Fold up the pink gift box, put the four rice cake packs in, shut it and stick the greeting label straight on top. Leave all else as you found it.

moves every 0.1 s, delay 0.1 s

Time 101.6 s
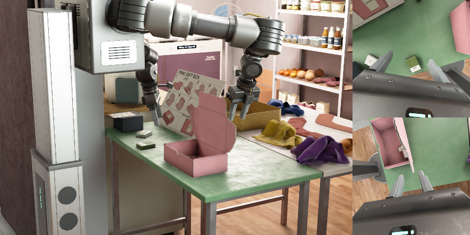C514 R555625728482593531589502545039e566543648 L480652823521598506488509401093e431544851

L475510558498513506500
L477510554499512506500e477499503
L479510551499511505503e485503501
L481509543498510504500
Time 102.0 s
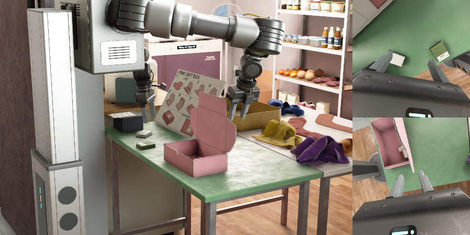C514 R555625728482593531589502545039e566543648 L469656849513599499468504405093e417542854

L485508537498509504500
L489506526499506503500
L494503516500504501500
L497501507
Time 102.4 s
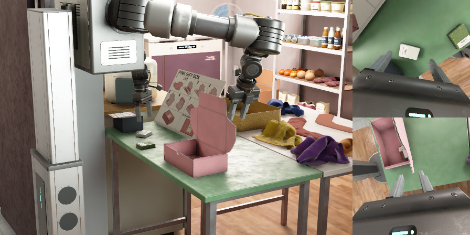C514 R555625728482593531589502545039e566543648 L464659861509600496458500409096e417543854

hold
hold
hold
hold
hold
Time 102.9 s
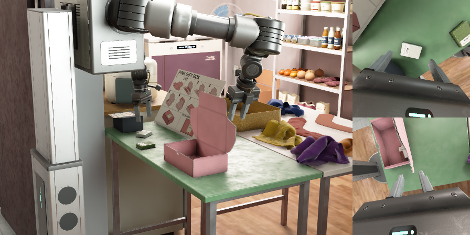C514 R555625728482593531589502545039e566543648 L463659861509600496458500409096e417543854

L501509500
L501518501500499501497
L500525501
L501528501
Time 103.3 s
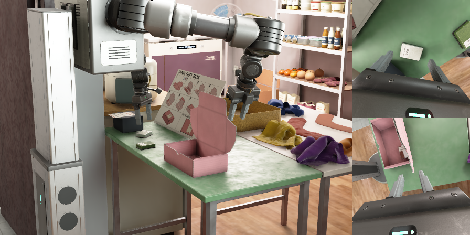C514 R555625728482593531589502545039e566543648 L464664862508600496459500409093e419546853

L500529501
L501526500500500499497
L500520500
L499514500
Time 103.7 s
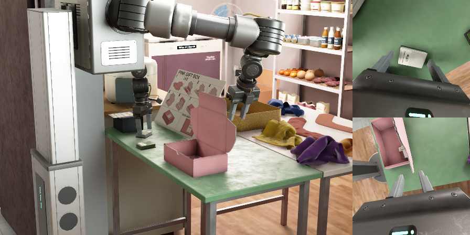C514 R555625728482593531589502545039e566543648 L464676862508600496459500409090e425556849

L500508499
hold
hold
L500499500500500500497
hold
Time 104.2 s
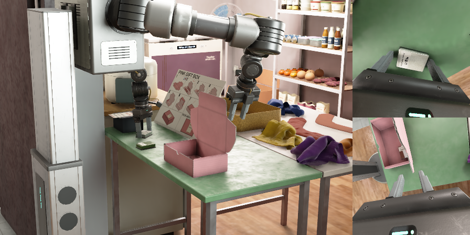C514 R555625728482593531589502545039e566543648 L464678862508600496459500409090e425557849

hold
L500500500501500500497
hold
L500500500500500500497
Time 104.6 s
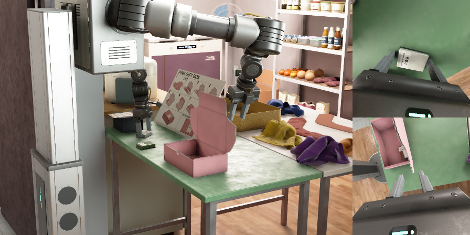C514 R555625728482593531589502545039e566543648 L464678862508600497459501409084e425557849

hold
L500500500500500500497
hold
L500499500500500500497
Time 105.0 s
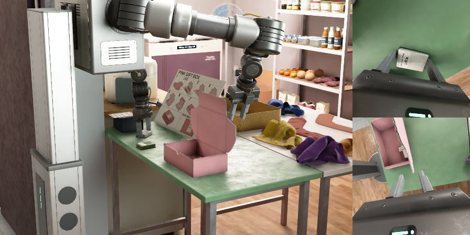C514 R555625728482593531589502545039e566543648 L464678862508600497459500409078e426557849

hold
L500500500500500500497
hold
L500500500500500500497
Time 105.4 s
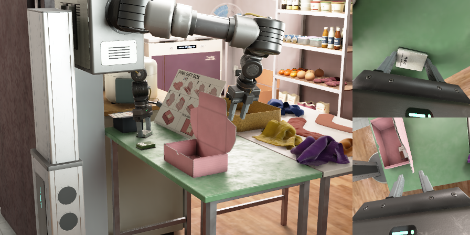C514 R555625728482593531589502545039e566543648 L464678862508600497459500409073e425557849

hold
L500500500500500500497
hold
L500500500500500500497
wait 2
L500487499500500500497
L500472497
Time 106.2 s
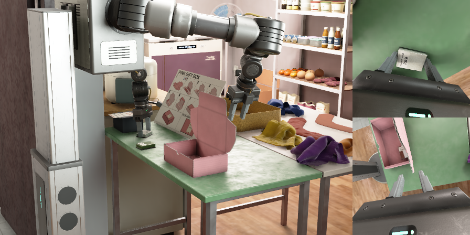C514 R555625728482593531589502545039e566543648 L464678862508600497459500409071e426557849

L501458496
L501452493
L501461492
L502477489500499500500
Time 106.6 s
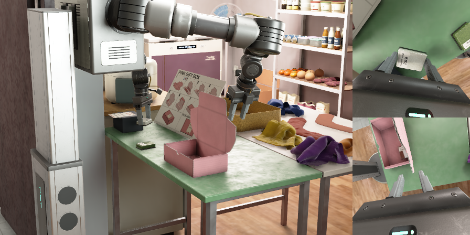C514 R555625728482593531589502545039e566543648 L464661860509600497459501409070e419546853

L503490482499497501500
L505495474499496501500e502497500
L506498464500494500500e506498500
L507499455500492500500e508502499
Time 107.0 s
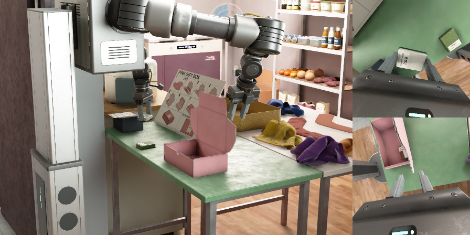C514 R555625728482593531589502545039e565542648 L466657851508600497463500407070e417542854

L509499448500490500500e511506498
L510498443500488501500
L511499437500487501500
L512499435499486500500
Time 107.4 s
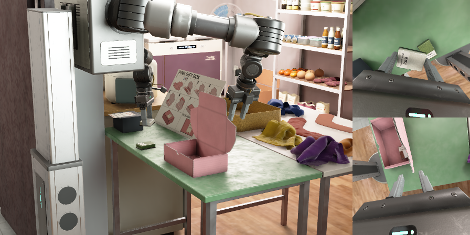C514 R555625728482593531589502545039e566543648 L470656826508600499480500402070e425546852

L514499432499485500500
L516499432500485500500e553517480
L518499431500485500500
L519499433500485501500
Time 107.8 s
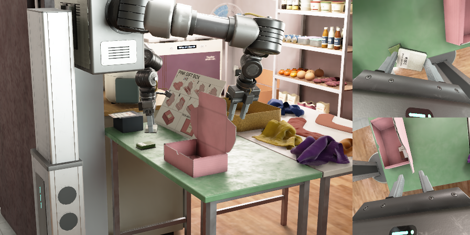C514 R555625728482593531589502545039e566543648 L476656797509600500501500400070e446554844

L520499437500486501500
L522499441500486500500
L525498446500487500500
L530498450500488500500e547507452
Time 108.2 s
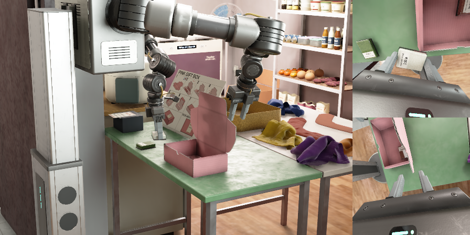C514 R555625728482593531589502545039e566543648 L485656775508600502519500402070e464560831

L540498451500487500500e545503449
L548498453500487499500e540501448
L553498455500487499500
L551498460500488499500
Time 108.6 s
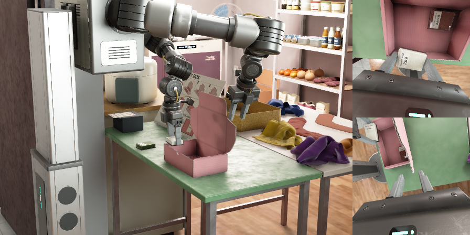C514 R555625728482593531589502545039e566543648 L505655753508600503539500408070e486562804

L542498468500491500500
L530500478500494499500
L517512489500496499500
L506525497
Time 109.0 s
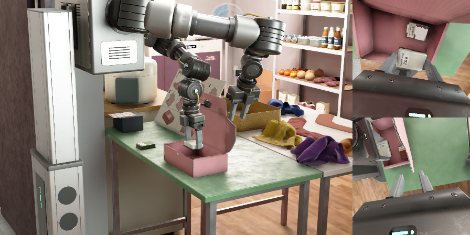C514 R555625728482593531589502545039e566543648 L518655743508600504548500412070e492562792

L500534501
L499537501
L499533501
L500527501
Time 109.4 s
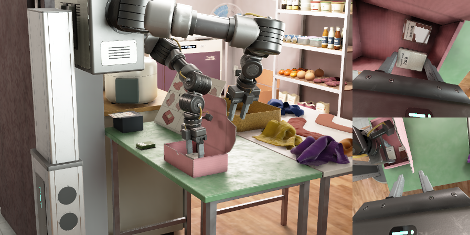C514 R555625728482593531589502545039e566543648 L519671742507600504548500412070e489571786

L500519500
L499513500500500500516
L499506500
hold
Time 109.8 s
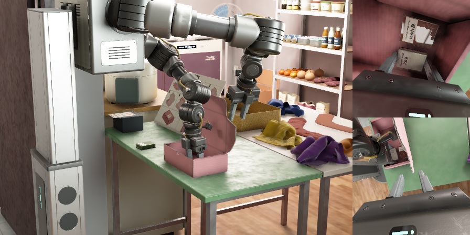C514 R555625728482593531589502545039e566543648 L518677742507600504548500412080e487575784

L500500500
hold
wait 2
L500491500
L500481500
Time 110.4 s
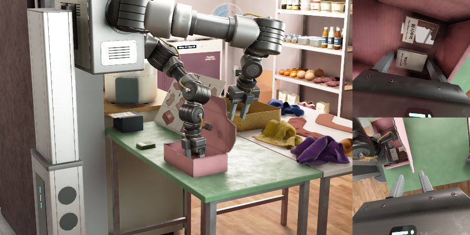C514 R555625728482593531589502545039e566543648 L518677742507600504548500412086e488574785

L500471500
L500464500e509478511
L500460500e510475510
L499461501500501500500e508476511
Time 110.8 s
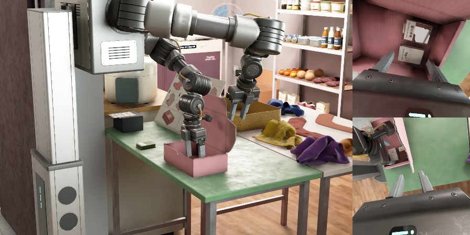C514 R555625728482593531589502545039e566543648 L519667742508600504548500412086e490569788

L494471505499504500500
L487481511498508499500
L475488521496515498500
L465490531495522497503
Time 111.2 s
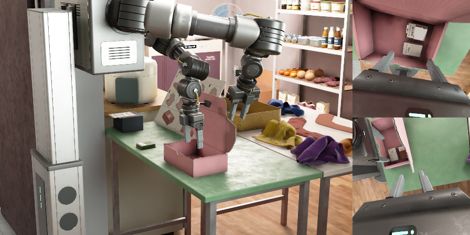C514 R555625728482593531589502545039e566543648 L516654744509600503543498410086e491561795

L457492540494527495500
L453494545493531493500
L453495548494532492500
L458497547495530491500
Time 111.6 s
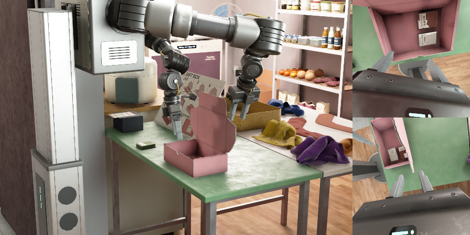C514 R555625728482593531589502545039e566543648 L500650760515598490506489401089e474558822

L465500547495528491500e420491553
L472502546496526491504e423489542
L475505549496526489500e426488531
L475509552497527488505
